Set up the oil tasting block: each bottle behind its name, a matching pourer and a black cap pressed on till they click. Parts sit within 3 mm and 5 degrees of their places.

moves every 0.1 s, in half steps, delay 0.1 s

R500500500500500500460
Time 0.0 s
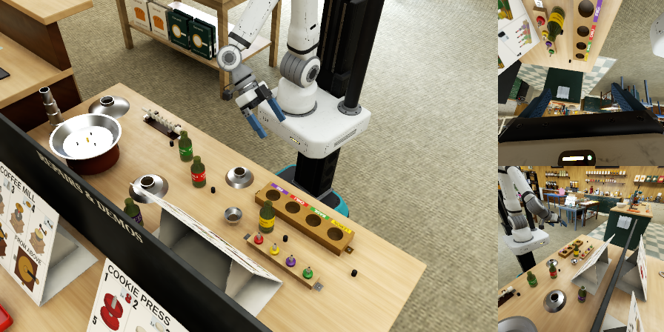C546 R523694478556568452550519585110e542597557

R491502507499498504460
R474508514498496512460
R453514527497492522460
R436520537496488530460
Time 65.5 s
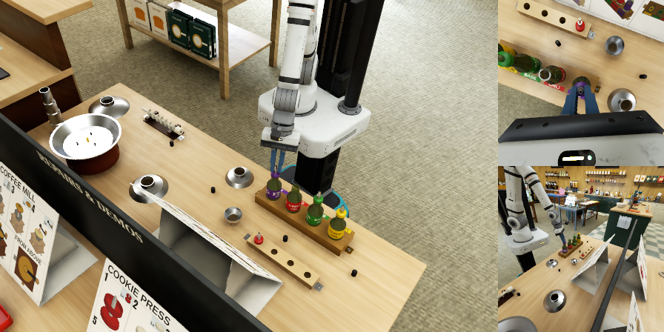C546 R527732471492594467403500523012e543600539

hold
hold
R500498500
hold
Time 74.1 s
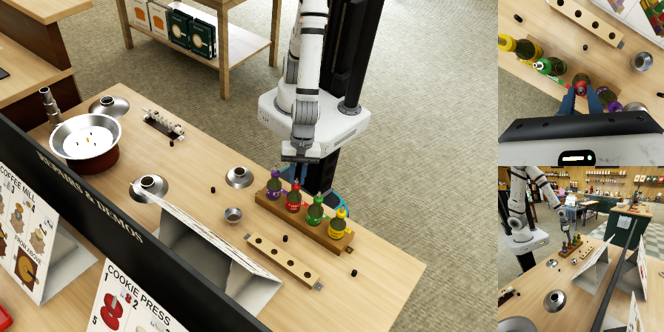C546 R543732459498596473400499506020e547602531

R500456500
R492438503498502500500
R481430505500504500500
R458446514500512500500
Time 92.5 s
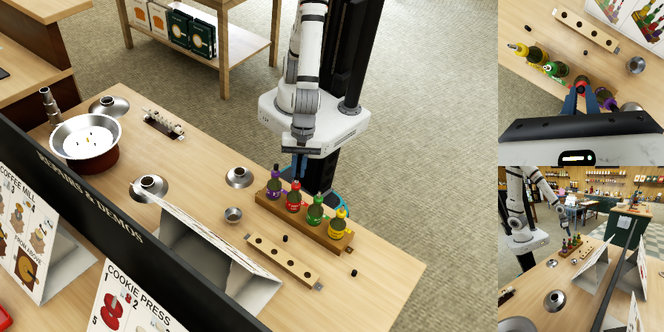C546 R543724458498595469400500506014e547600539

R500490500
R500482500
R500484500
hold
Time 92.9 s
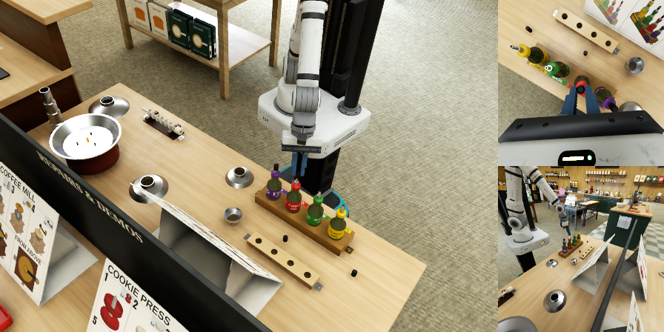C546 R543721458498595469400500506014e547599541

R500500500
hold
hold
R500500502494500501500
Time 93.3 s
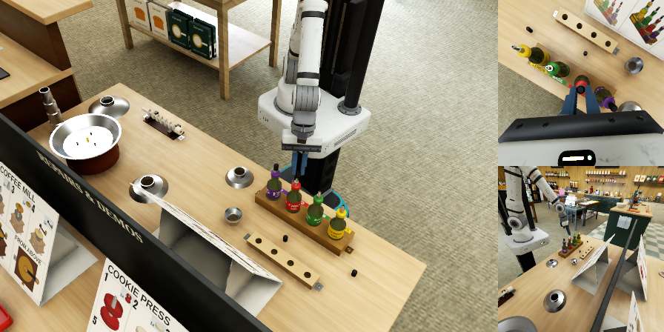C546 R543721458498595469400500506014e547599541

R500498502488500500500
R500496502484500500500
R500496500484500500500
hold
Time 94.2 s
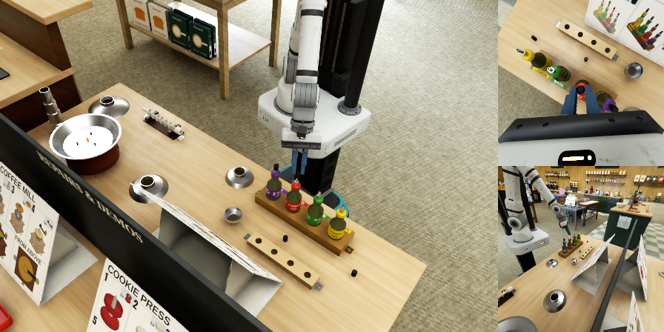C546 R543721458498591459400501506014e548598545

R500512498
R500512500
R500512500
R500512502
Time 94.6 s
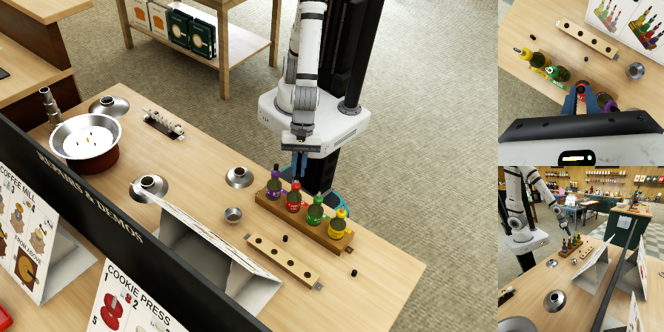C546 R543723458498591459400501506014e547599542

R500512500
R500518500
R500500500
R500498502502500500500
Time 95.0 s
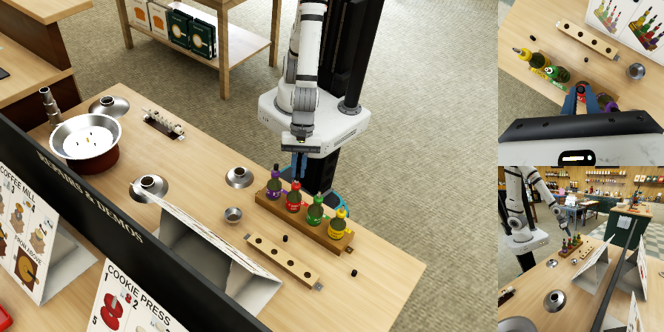C546 R543724458498591458400501506014e547599541

hold
hold
hold
hold
hold
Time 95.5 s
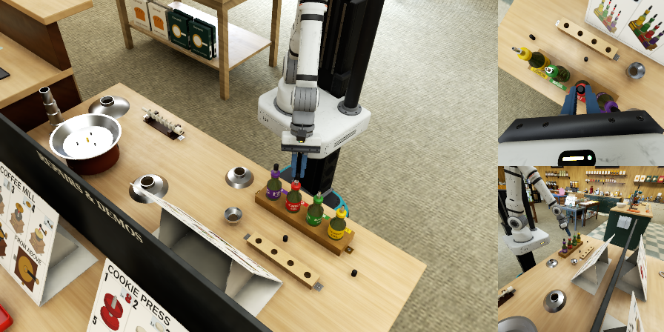C546 R543724458498591459400501506014e547599542

R502502500
R502506500
R500508500
R500506500
R500506502
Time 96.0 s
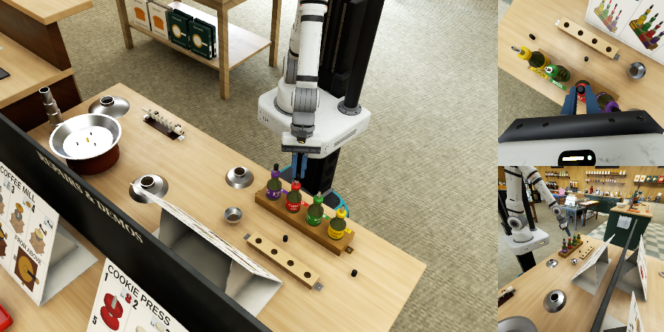C546 R543724458498591458400501506014e547599541

R500506502
R500506500
R500506500
R500506500
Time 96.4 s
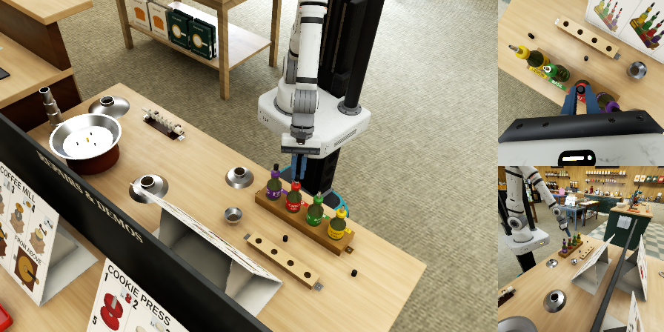C546 R543726458498591459400501506014e547599540

R500506500
R500506500
R500506500
hold
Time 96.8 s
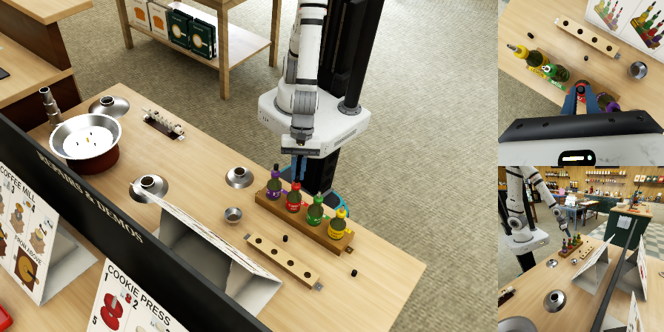C546 R543727458498591458400501506014e547600539

hold
R500506500
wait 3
R500506502
hold
R500508500
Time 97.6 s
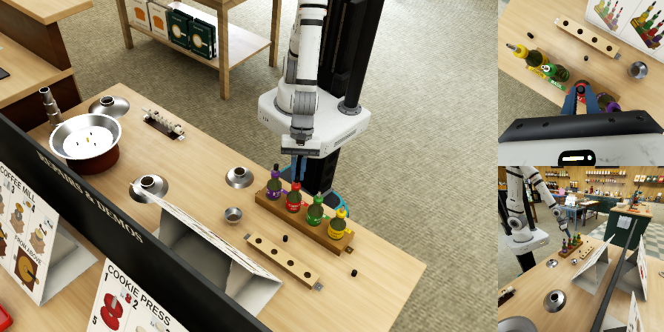C546 R542727458498591458400501506014e547600538

hold
R500506500
hold
R500508500
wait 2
R502506500
hold
R503506496
R501506496
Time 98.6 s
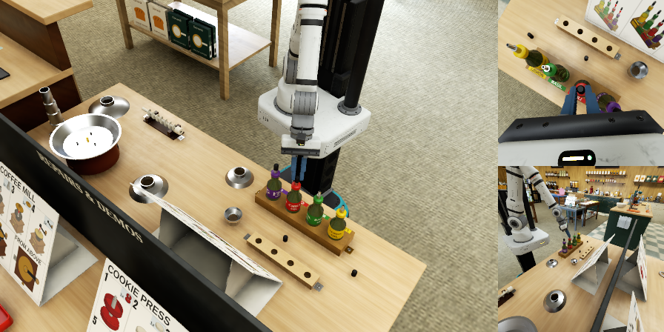C546 R543727458498591458400501506014e547600538

R498506498
hold
R497506504
R497506504
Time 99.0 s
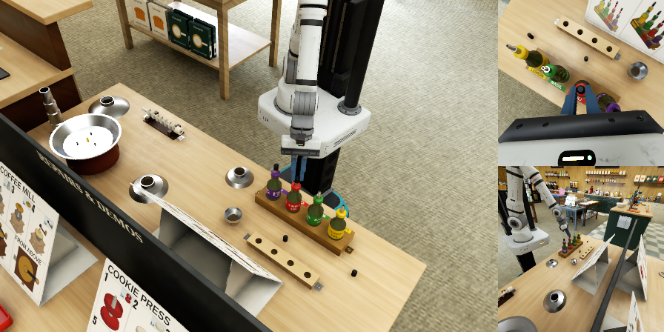C546 R542727458498591458400501506014e547600538

R497506504
hold
R500506502
R501506504
hold
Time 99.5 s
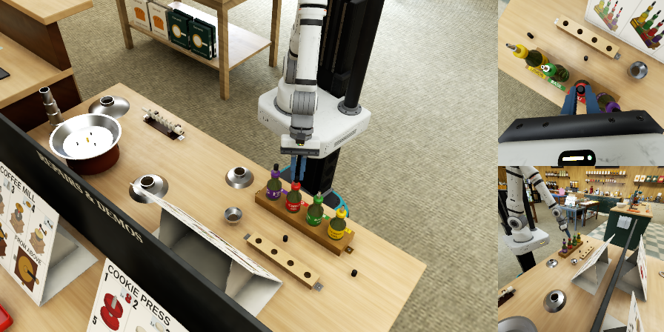C546 R542727458498591458400501506014e547600538

R502506502
R502506500
R504506499
hold
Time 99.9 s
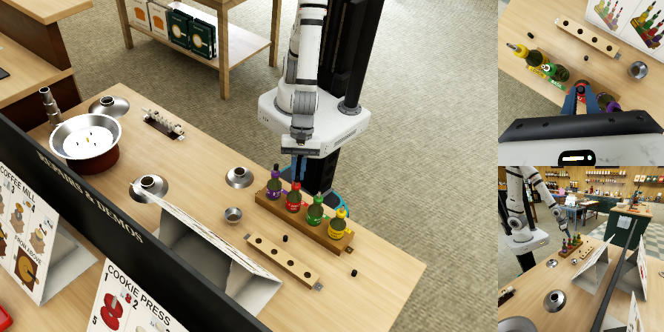C546 R543727458498591458400501506014e547600539

R504508499
R502506498
R501506496
hold
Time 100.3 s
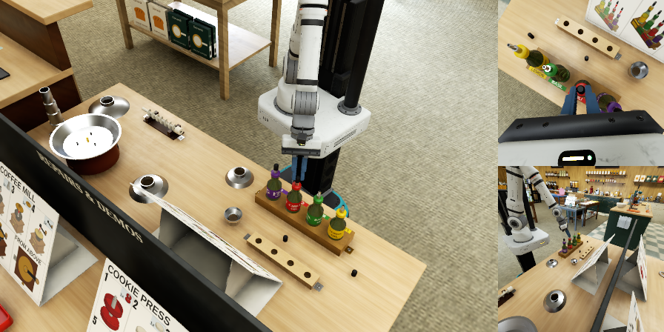C546 R543727458498591458400500506014e547600538

R500506498
R498506498
R496506499
hold
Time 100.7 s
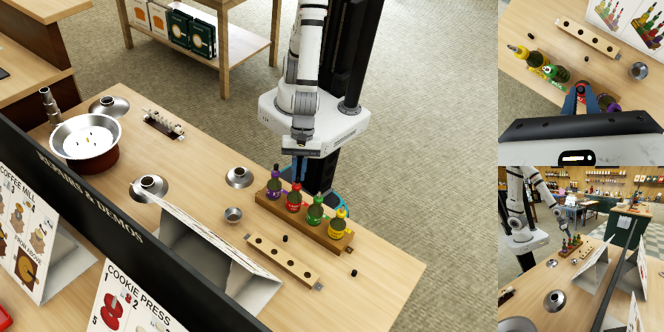C546 R543727458498591458400500506014e547600538

R498508502
R496506501
R495506503
hold
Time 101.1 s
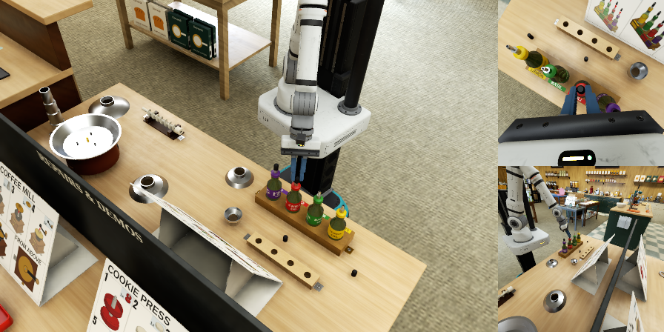C546 R542727458498591458400501506014e547600538

R497508504
R497506504
hold
hold
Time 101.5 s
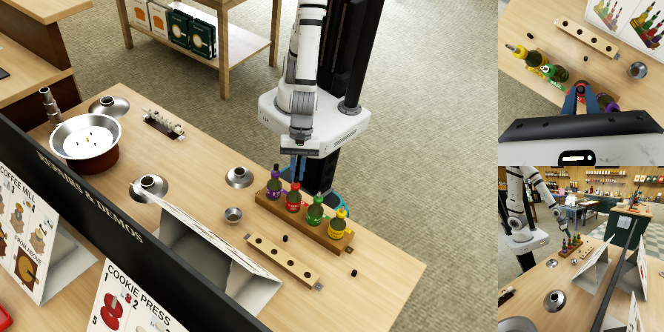C546 R542727458498591458400501506014e547600538

R499506504
hold
R499508504
R501506504
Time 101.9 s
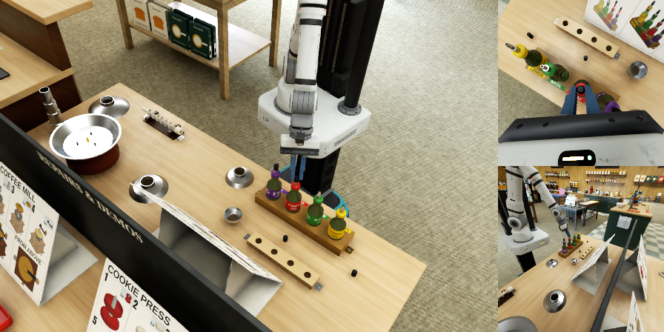C546 R542727459498591458400501506014e547600539

hold
R502506502
R504508503
R504506503
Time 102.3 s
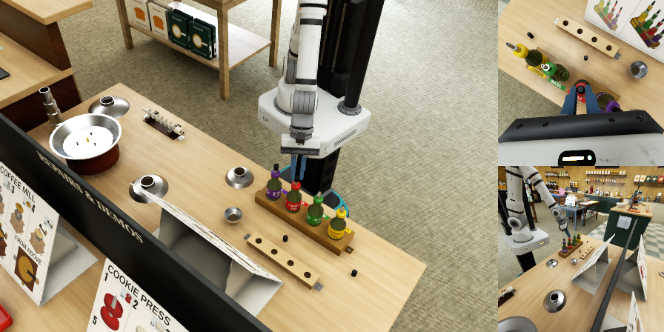C546 R542727459498590457400501506014e547600539

R504506503
R504506503
R506506501
R506506499
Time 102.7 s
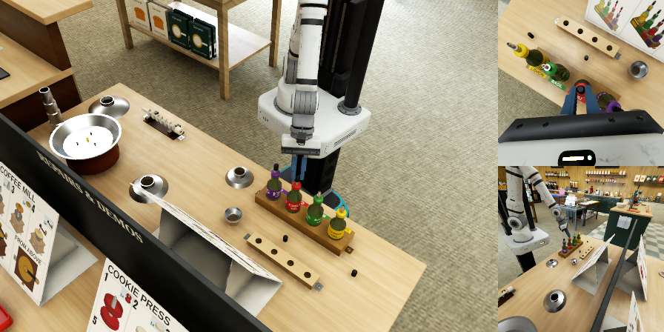C546 R543727459498590457400500506014e547600539

hold
R502508498
R500506498
R501506496
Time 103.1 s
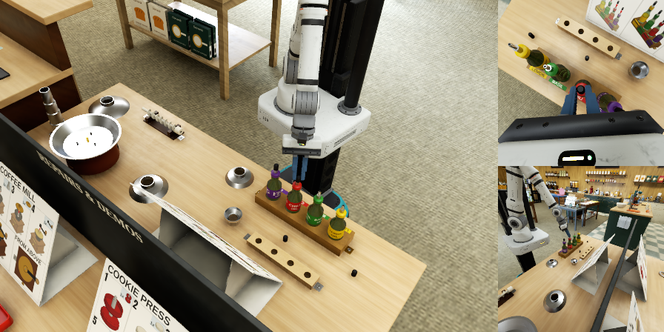C546 R543727458498590458400501506014e547600539

R501506496
R500506498
R498506498
hold
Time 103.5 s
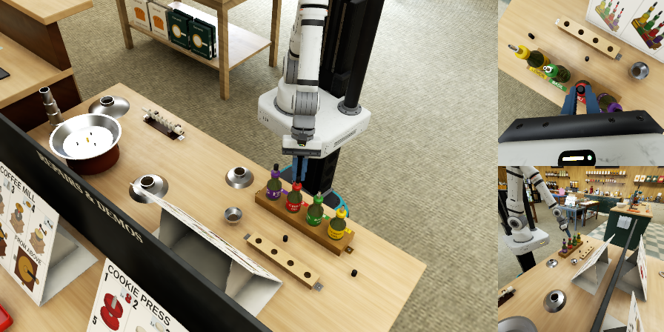C546 R543727458498591458400501506014e547600538

R498506498
R498506500
R496508499
hold
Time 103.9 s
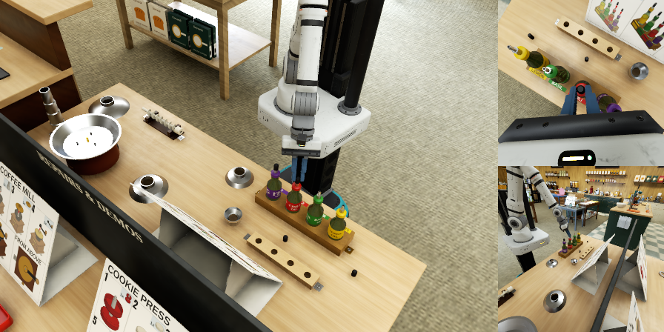C546 R543727457498591458400501506014e547600538

R498506500
R498506502
R496506501
R496506501
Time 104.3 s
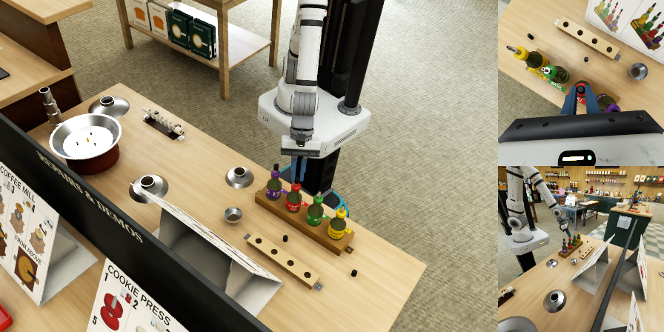C546 R542727457498591458400501506014e547600538

hold
R496506501
R495508503
R497506506
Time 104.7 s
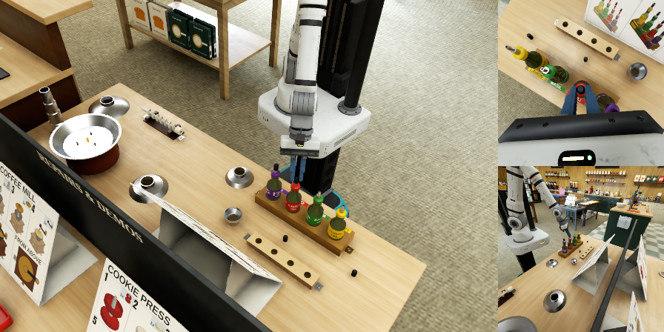C546 R542727457498591458400501506014e547600538

hold
R497506504
hold
R495508503
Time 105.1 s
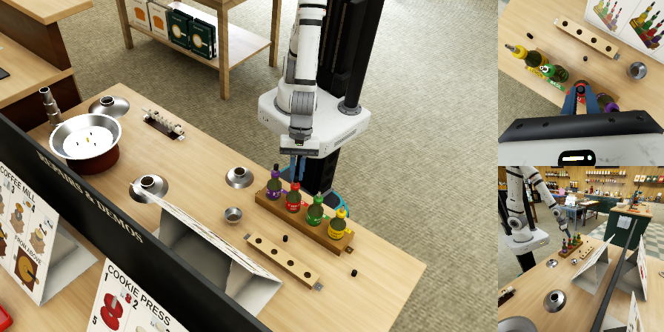C546 R542727458498591458400501506014e547600538

R497506504
R499506504
R499506504
R499508506
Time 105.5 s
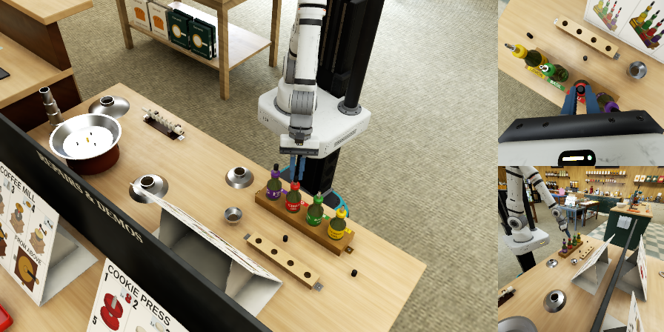C546 R542727459498591458400501506014e547600539

R499506504
R501506504
R501506504
R501506504
